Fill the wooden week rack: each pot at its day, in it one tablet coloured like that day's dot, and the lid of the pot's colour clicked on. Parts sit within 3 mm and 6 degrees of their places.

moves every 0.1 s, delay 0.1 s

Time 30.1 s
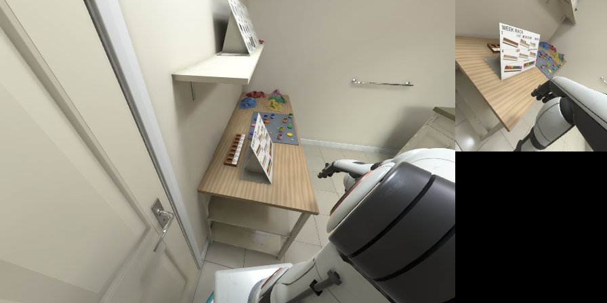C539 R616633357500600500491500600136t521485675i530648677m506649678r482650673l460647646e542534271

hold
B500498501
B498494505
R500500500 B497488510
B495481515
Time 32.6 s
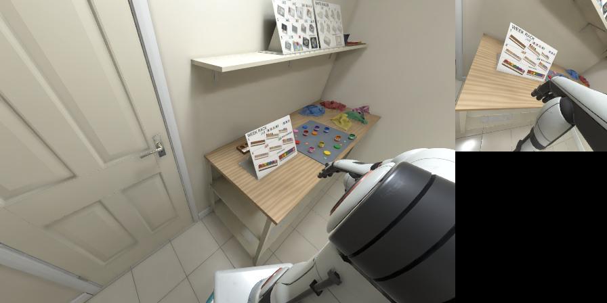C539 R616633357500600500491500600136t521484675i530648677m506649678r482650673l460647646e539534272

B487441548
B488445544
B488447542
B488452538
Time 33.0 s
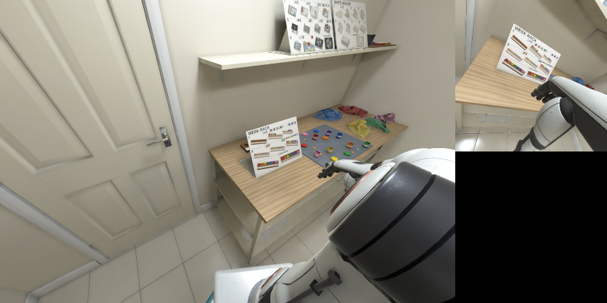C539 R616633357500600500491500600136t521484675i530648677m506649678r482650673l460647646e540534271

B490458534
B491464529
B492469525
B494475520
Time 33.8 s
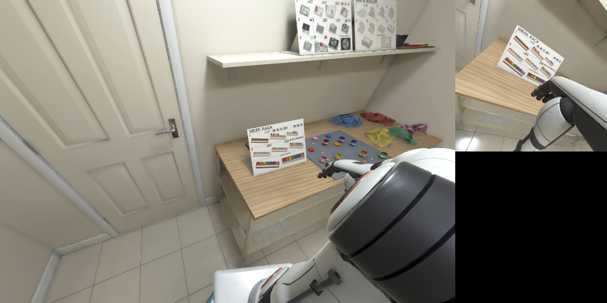C539 R616633357500600500491500600136t521484675i530648677m506649678r482650673l460647646e542534271

B501496501
B501491501
B502485502
B503480504
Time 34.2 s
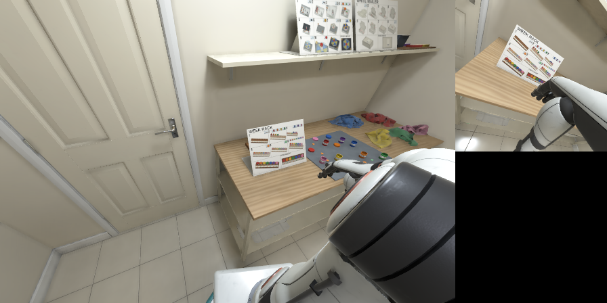C539 R616633357500600500491500600136t521484675i530648677m506649678r482650673l460647646e542534271

B504475505
B504470505
B505465506
B506462507
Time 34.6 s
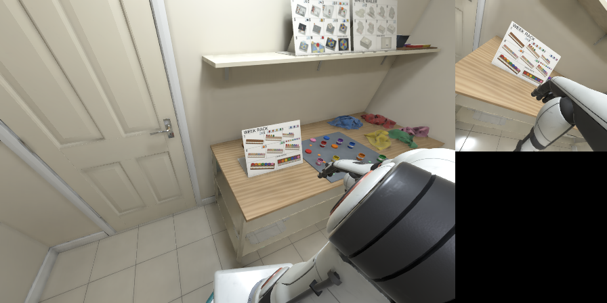C539 R616633357500600500491500600136t521484675i530648677m506649678r482650673l460647646e541534270

B507458508
B508453509
B508449510
B508446510
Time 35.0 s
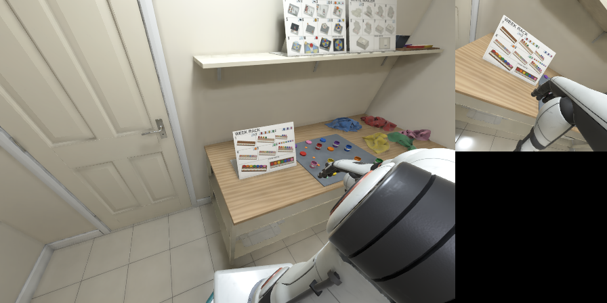C539 R616633357500600500491500600136t521484675i530648677m506649678r482650673l460647646e540534270

B509443511
B509440511
B510436512
B511434512
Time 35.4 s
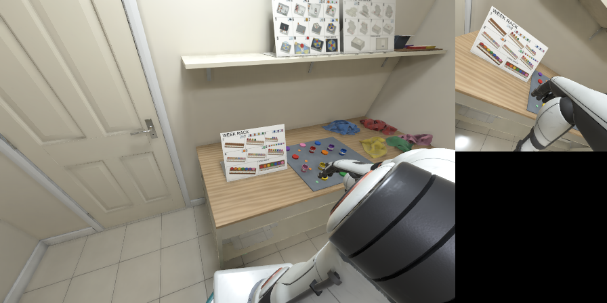C539 R616633357500600500491500600136t521484675i530648677m506649678r482650673l460647646e539534270

B511433513
B511429514
B511428514
B512428513
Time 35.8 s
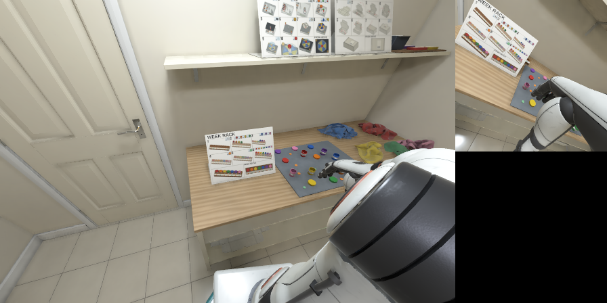C539 R616633357500600500491500600136t521484675i530648677m506649678r482650673l460647646e539534270

B512428513
B512425514
B512425514
B512427514
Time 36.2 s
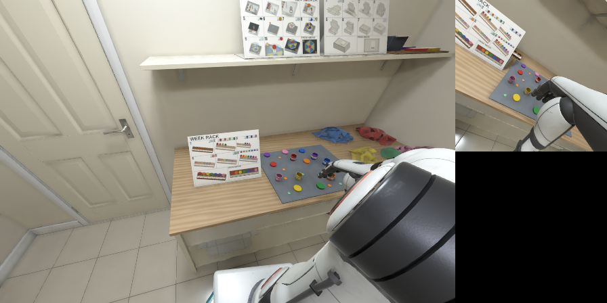C539 R616633357500600500491500600136t521484675i530648677m506649678r482650673l460647646e538534270

B512427514
B511429513
B511430513
B511431513
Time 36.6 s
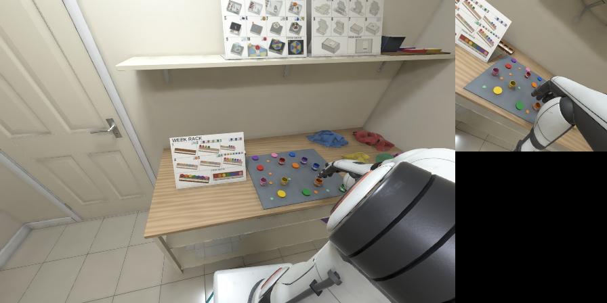C539 R616633357500600500491500600136t521484675i530648677m506649678r482650673l460647646e539534270

B511433513
B510436512
B509439511
B509442511
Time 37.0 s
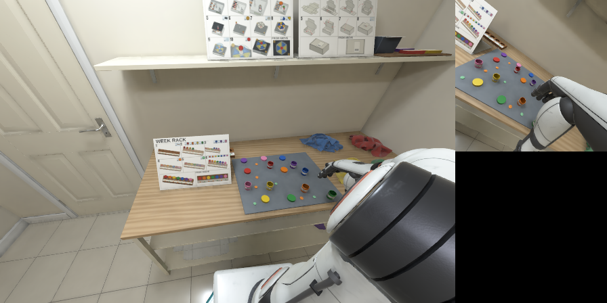C539 R616633357500600500491500600136t521484675i530648677m506649678r482650673l460647646e539534270

B509444511
B508448510
B507452509
B507456508
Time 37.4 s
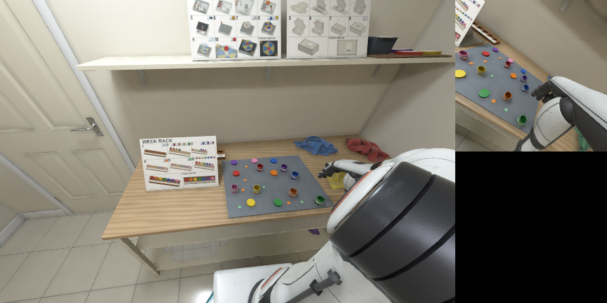C539 R616633357500600500491500600136t521484675i530648677m506649678r482650673l460647646e540534270

B507461507
B506464507
B505468506
B504472505
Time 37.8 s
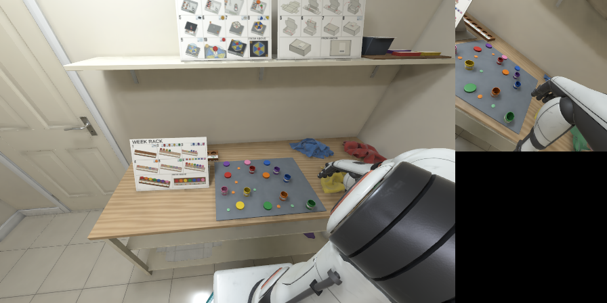C539 R616633357500600500491500600136t521484675i530648677m506649678r482650673l460647646e541534270

B503478504
B502484503
B502489502
B501493501
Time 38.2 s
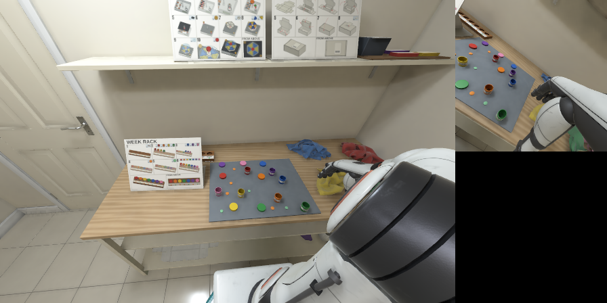C539 R616633357500600500491500600136t521484675i530648677m506649678r482650673l460647646e542534271

hold
hold
hold
hold
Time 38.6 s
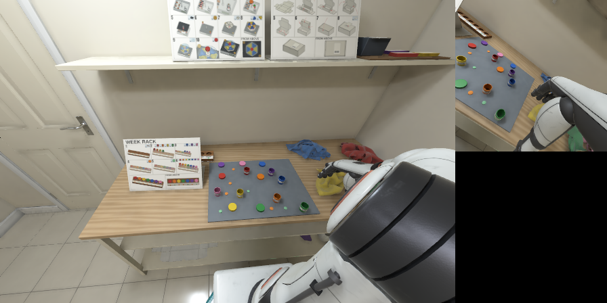C539 R616633357500600500491500600136t521484675i530648677m506649678r482650673l460647646e543534271

hold
Rt503502501i500502499
Rt539526503i501509496m500509499r500503499
Rt576567489i504531484m500528495r498516495l497504497
Rt577605461i507547468m500552480r496536483l493511492
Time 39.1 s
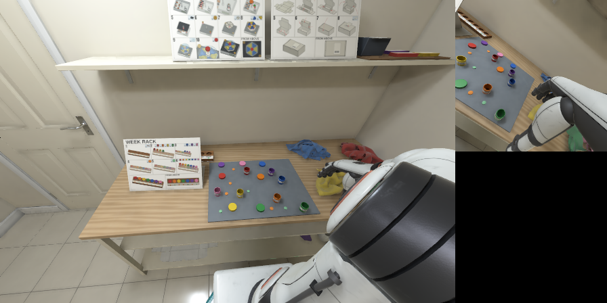C539 R616633357500600500491500600134t548500679i531655674m506656677r482652672l460647646e542534271

Rt530620437i506541467m501546477r494542476l487521483
Rt483594444m501534476r495530479l487523480
Rt470552468m500516485r497514488l491515485
Rt485516490i501501499m500508492r499507493
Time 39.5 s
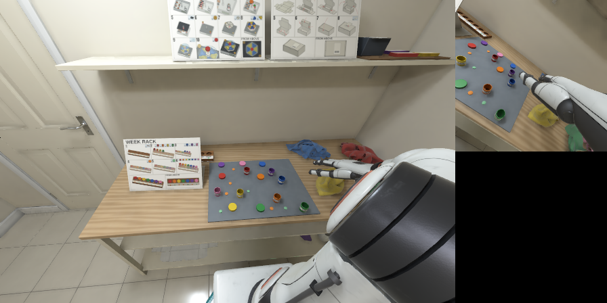C539 R616633357500600500491500600050t595636612i537702639m506713650r476698647l447668629e542534271

Rt493499505i502491509m500480516r500496503
Rt491487517i503476522m500400532r503446528l502477516
Rt480478522i503468525m501350485r508375509l513417520
Rt468473519i502466522m502380427r510366444l522387476
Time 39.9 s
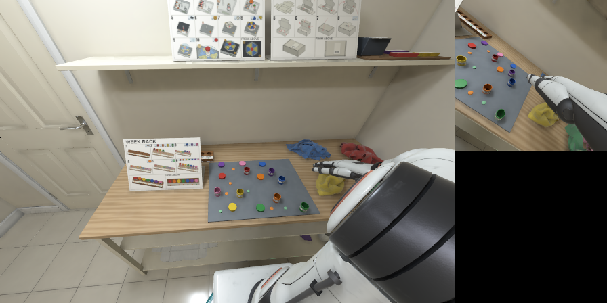C539 R616633357500600500491500600008t578635620i540686655m506643679r477662667l447654638e542534271

Rt472484508m501449419r507419416l519418435
Rt485494500i500488506r503481442l513471442
Rt497496502m500500488l504499476
Rt500495503m500500496r500502492l501501492
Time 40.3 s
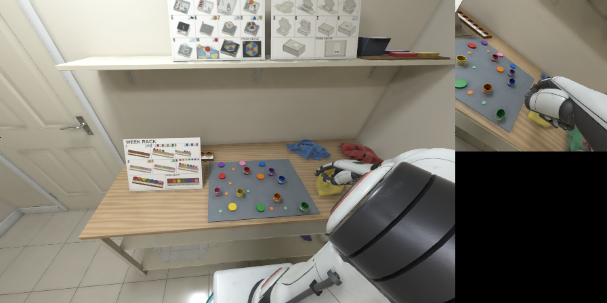C539 R616633357500600500491500600000t547615632i541657672m508557594r486551590l469552584e542534271

R498500501t500496503l500501494
R493501505t500498500r500500497l500500497
R484502512r500501499l500501498
R473504520500498500500t499500499
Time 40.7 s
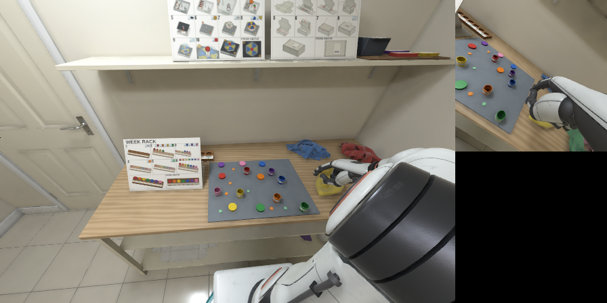C539 R614634359500600500491500600000t547611635i541656672m508557591r486553584l469552578e542534271

R464505527499496499500
R460506531499496499500
R458506533500495500500
R458507532500494500500
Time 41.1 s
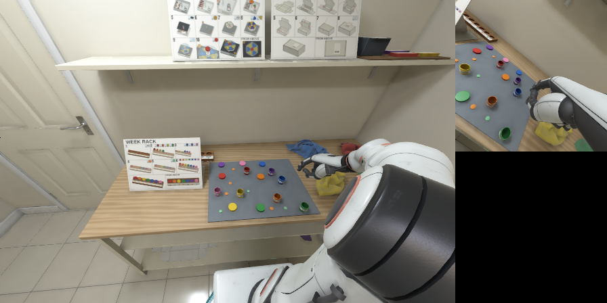C539 R599636371501600498486503599000t547611634i541656672m508557591r486554583l469554577e541534270

R458506532500494500500
R458506532500494500500
R457506533500493500500
R458507532500493500500
